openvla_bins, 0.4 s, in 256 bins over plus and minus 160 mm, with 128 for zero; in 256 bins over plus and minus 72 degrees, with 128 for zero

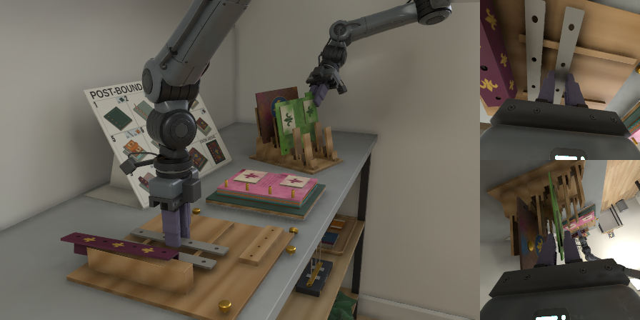R 231 -183 1367, -42 80 -43, 72 0 -70, 19. L -116 141 806, 1 96 29, 41 -27 87, 23. Base. Camera 1220, -1 -96 -29

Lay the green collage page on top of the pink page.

128 128 128 128 128 128 0 128 128 128 128 128 128 37 128 128 128
